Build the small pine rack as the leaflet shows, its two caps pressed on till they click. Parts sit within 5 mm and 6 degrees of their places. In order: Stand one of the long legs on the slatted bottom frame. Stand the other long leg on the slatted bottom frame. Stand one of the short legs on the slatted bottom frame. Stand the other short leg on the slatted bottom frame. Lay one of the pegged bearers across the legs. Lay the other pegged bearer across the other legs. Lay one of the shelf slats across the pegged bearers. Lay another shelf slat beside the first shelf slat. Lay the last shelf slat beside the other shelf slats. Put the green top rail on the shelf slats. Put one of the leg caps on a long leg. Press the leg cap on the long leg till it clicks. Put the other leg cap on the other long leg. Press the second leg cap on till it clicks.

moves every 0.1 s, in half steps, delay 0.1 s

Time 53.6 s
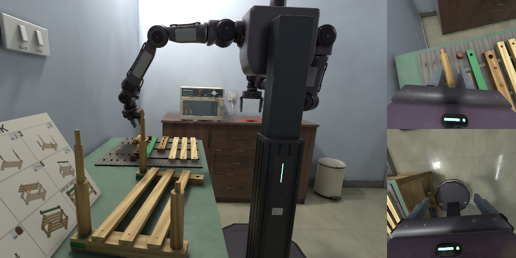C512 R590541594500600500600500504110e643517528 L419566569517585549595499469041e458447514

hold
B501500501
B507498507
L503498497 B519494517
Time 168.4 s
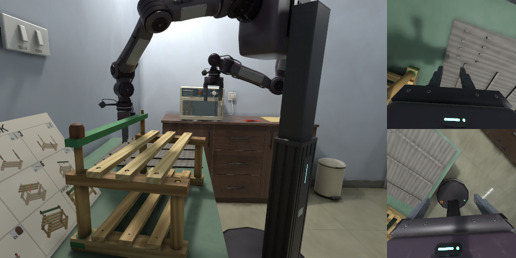C512 R527523561500600500574500568110e611499545 L426562481500600500479500598041e467445440

B525483465
B534478452
B541473444
B543471440
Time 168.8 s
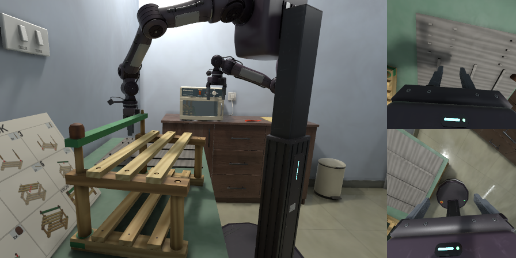C512 R534523582500600500581500558110e614499554 L424562514500600500491500600041e461445464

B543471440
B539473444
B534477452
B526482463
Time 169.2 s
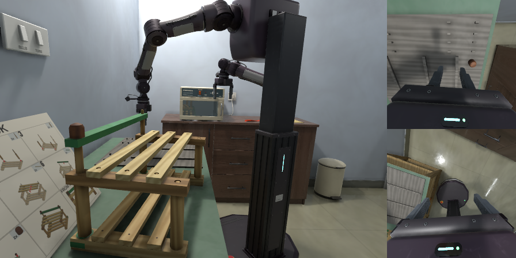C512 R549523613500600499590500543110e623499570 L429562566500600499508501600041e456445509

B516489476
hold
hold
hold
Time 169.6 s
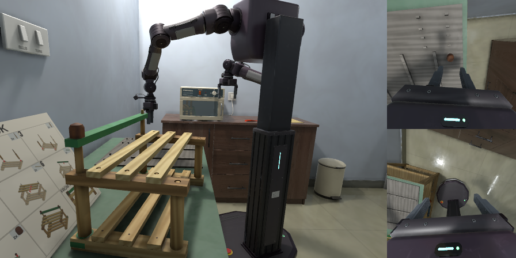C512 R556523623500600499593500538110e628499577 L433562582500600499514501599041e456445528

hold
hold
L506498508
hold
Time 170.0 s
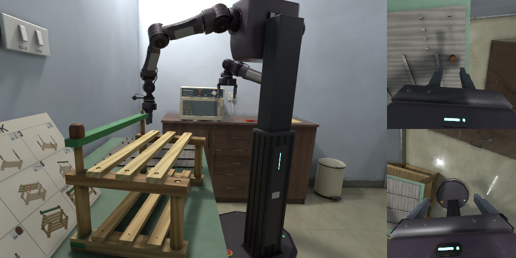C512 R555523621500600500593500538110e627499576 L432562581500600500514500599041e456445528

hold
hold
hold
L503506500
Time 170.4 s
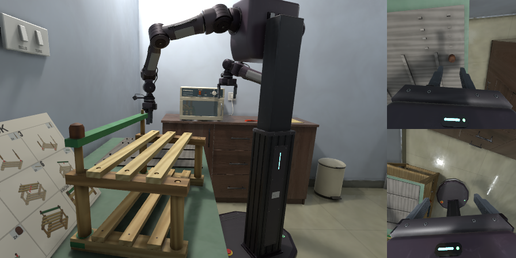C512 R555523621500600500593500538110e628499577 L432562581500600500514500599041e456445528

L503520500
L503538500
L501554499
L501562496
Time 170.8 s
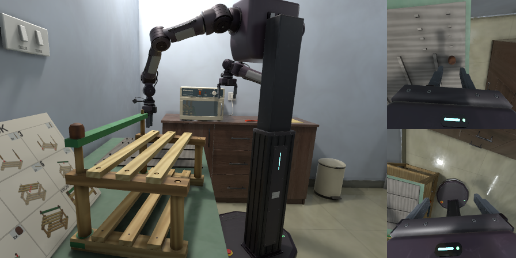C512 R555523621500600500593500538110e627499576 L432569581500600500514500599041e457448531

L501562496
L501554499
L503544497
L501528499
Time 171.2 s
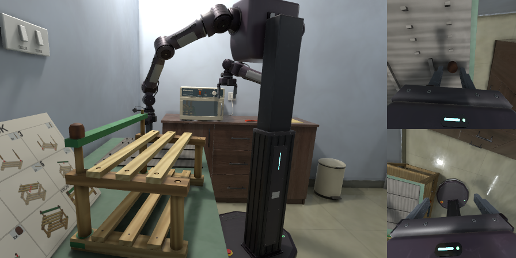C512 R555523621500600500593500538110e627499577 L432582581500600500514500599041e462457538

L503518500
hold
L503500497
hold
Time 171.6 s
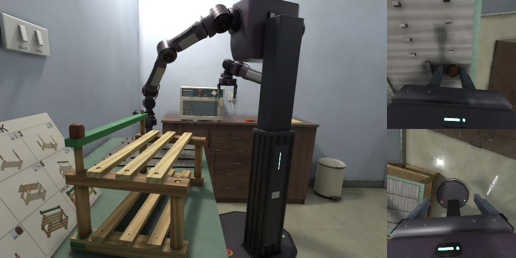C512 R555523621500600500593500538110e628499576 L432586581500600500514500599041e464461541

hold
L503496500500500500460
hold
hold
hold
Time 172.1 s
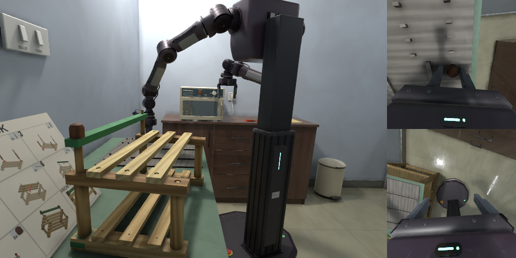C512 R555523621500600500593500538110e627499576 L432586581500600500514500599041e464461541

hold
hold
hold
L504492499
L504484499
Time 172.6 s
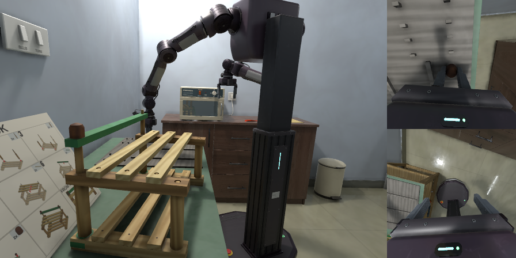C512 R555523621500600500593500538110e627499577 L432586581500600500514500599027e464461541

L501472499
L501462496
L504452487500502500500
L507446473500504500500
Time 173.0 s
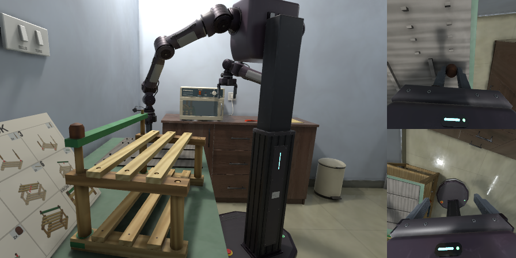C512 R555523621500600500593500538110e627499576 L432580580500600500514500599027e461457537

L511444452500508500500
L513444434500510500500
L516444414501512499500
L518442400501514499500
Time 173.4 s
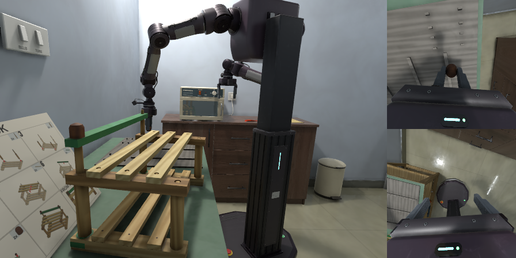C512 R555523621500600500593500538110e627499576 L434569571499600500519500598027e457446523

L518440394500516500500
L518438394500516500500
L520438395499516499500
L520438393499516499500
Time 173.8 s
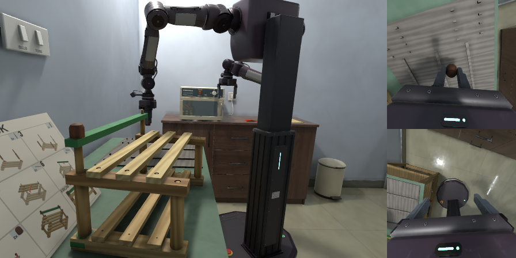C512 R555523621500600500593500538110e627499576 L437555545499600500532500595027e457429504

L520436393501514499500e535424436
L520436393501514499500e544424439
L520438393500516500500e548424449
L518438391500516500500e551426458
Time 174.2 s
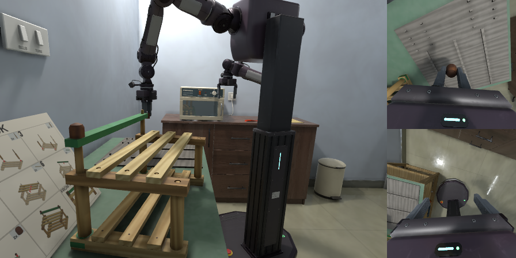C512 R555523621500600500593500538110e627499577 L441541522500600500543500590027e465411489

L520440393500514500500
L520442393500514500500
L520444390500516500500
L520448387499516499500e551448486
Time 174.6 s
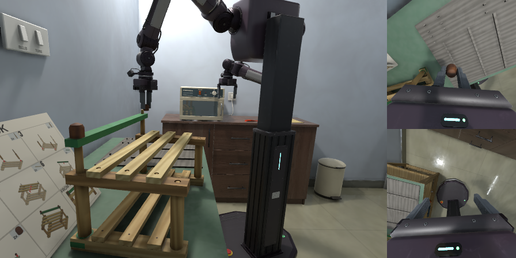C512 R555523621500600500593500538110e627498577 L445528498500600500553500585027e477394482

L521452385499516499500
L520456384500516500500
L520462384500516500500
L521470383500516500500
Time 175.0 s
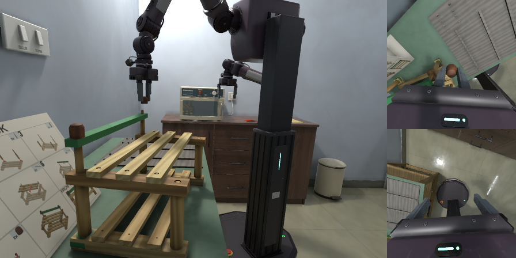C512 R555523621500600500593500538110e627499577 L449518473500600500563500577027e488383480

L520484390500516500500e513502487
L517494401500516500500
L514506424500512500500
L510514445500508500500
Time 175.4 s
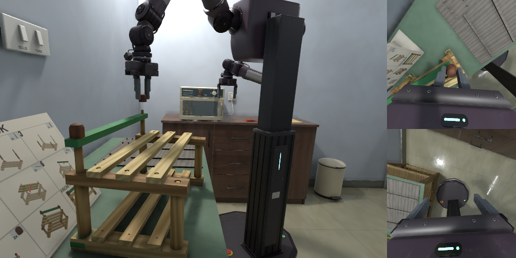C512 R555523621500600500593500538110e627498577 L452515452500600500572500570027e491383478

L507518470
L504516487499502501500
L504508496
hold
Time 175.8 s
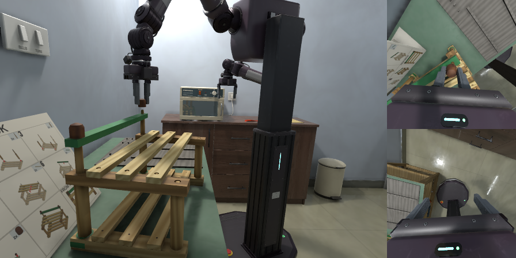C512 R555523621500600500593500538110e627498577 L453519444500600500574500567027e489387476

hold
L501502501
L501508501
L503510503
L501510504
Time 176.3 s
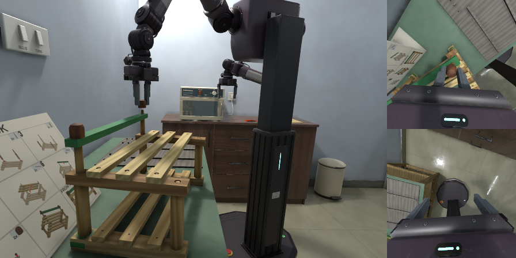C512 R555523621500600500593500538110e627499577 L453520444500600500574500567027e489388475

L503514503
L503518500
L503524500
L501528501
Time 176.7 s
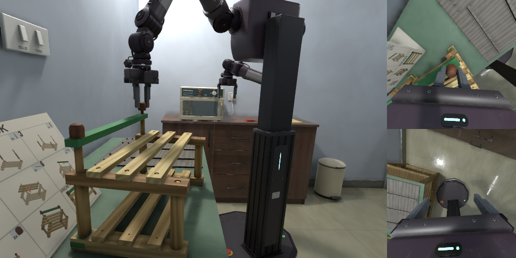C512 R555523621500600500593500538110e627498577 L454522445500600500574500567027e488389475

L499516499
L500510500
hold
hold
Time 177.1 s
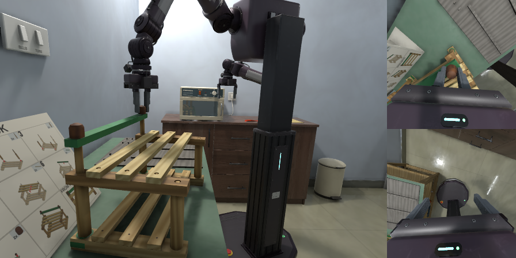C512 R555523621500600500593500538110e627499577 L453526445500600500574500567026e486392474

L504498499500500500510
hold
hold
hold
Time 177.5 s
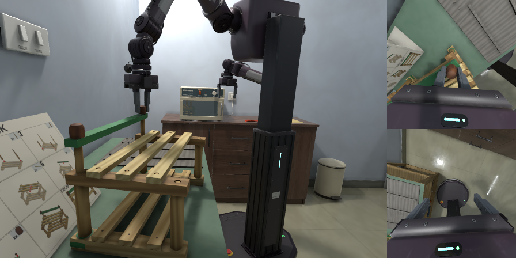C512 R555523621500600500593500538110e627499577 L453526445500600500574500567026e486392474

L503498500
hold
L503496500
L503490500
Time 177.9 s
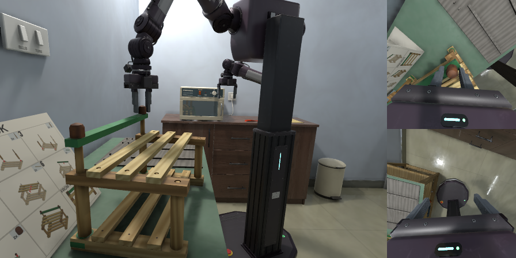C512 R555523621500600500593500538110e627499577 L453526445500600500574500567036e487392474

L503480500
L504466499
L506460497e518474504
L503472497
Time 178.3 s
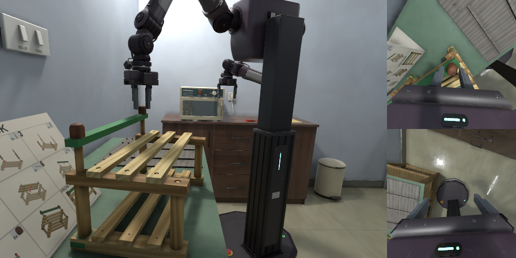C512 R555523621500600500593500538110e627499577 L453522445500600500574500567036e488389475

L503490500
hold
L501500499500500500464
hold
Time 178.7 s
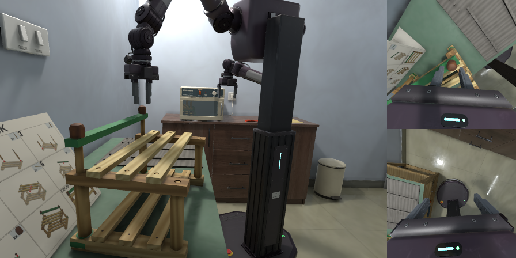C512 R555523621500600500593500538110e627499577 L454519445500600500574500567036e490387476

hold
hold
hold
L503500500
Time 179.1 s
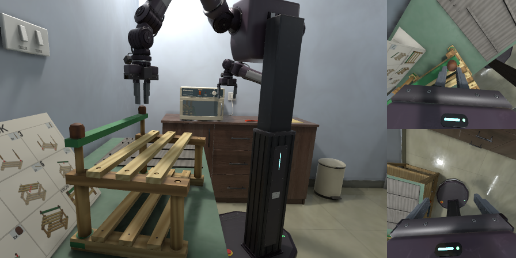C512 R555523621500600500593500538110e627499577 L453519445500600500574500567022e490387476

hold
hold
hold
L503500500
L503504500
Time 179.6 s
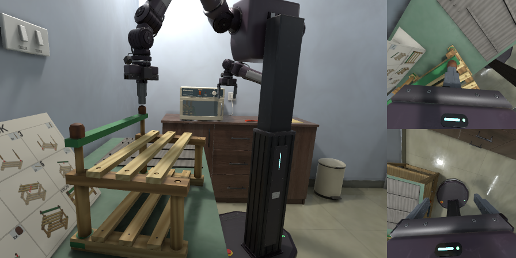C512 R555523621500600500593500538110e627499577 L453519445500600500574500567000e490387476

L503510500
L503516500
L501516499
L503522500
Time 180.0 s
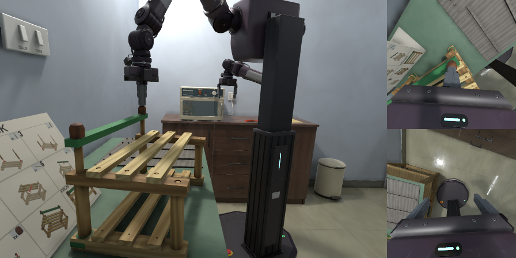C512 R555523621500600500593500538110e627499577 L453520445500600499574500567000e489388475

L503522500
hold
hold
L501516501
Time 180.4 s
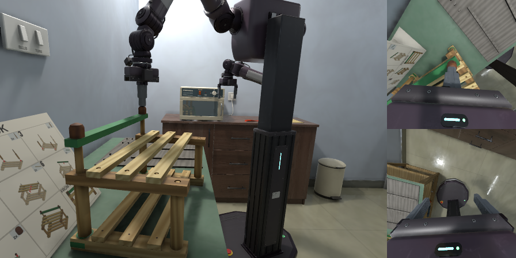C512 R555523622500600500593500538110e627499577 L454521445499600499574501567000e489389475

L503510503
L506496503
L508480506500500500540
L517460514500500500540
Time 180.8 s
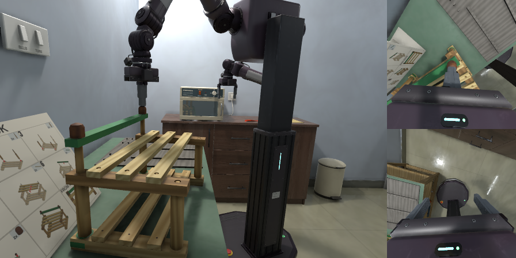C512 R555523621500600500593500538110e627499577 L454520445500600500574500567000e489388475

L530448527500500500540e518450524
L538446538501500501540e510444541
L545452545501500501540e500446554
L545460545500500500534e494452559
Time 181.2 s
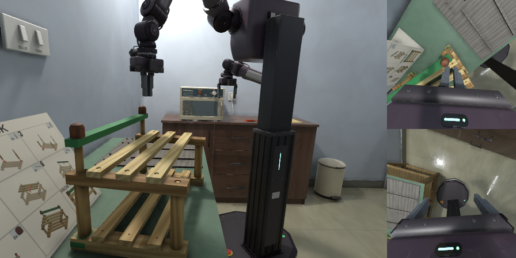C512 R555523621500600500593500538110e627499577 L459511450500600500574500567016e493377481

L540466542e492462559
L531474534e489472551
L524480524e490482541
L518490513e492492523
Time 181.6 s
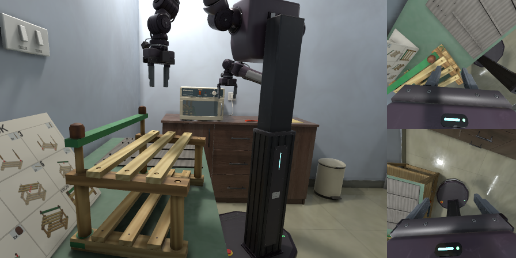C512 R555523621500600500593500538110e627499577 L466504459500600499574501567050e491368494

hold
hold
hold
L501498499
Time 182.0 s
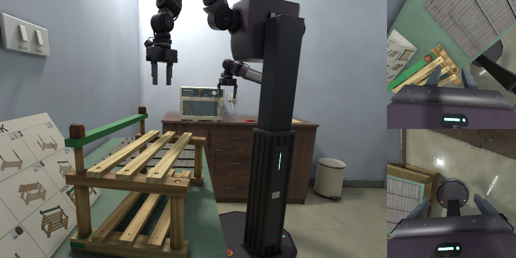C512 R555523621500600500593500538110e627498577 L469502462500600500574500567050e490367497

hold
hold
hold
hold
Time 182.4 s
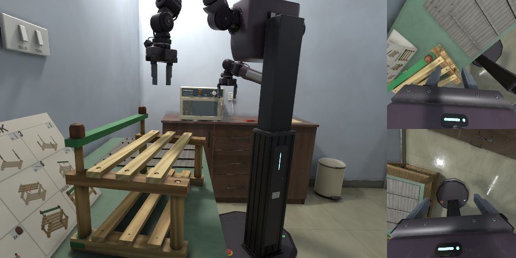C512 R555523621500600500593500538110e627498577 L468502462500600500574500567050e490367497

hold
hold
hold
hold
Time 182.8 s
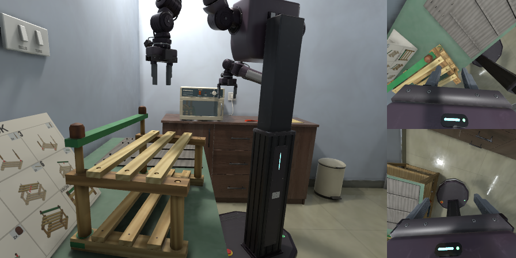C512 R555523621500600500593500538110e627498577 L469502462500600500574500567050e490367497

hold
hold
hold
hold
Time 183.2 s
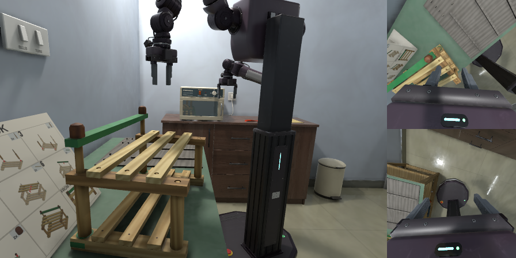C512 R555523621500600500593500538110e627498577 L469502462500600500574500567050e490367497

done
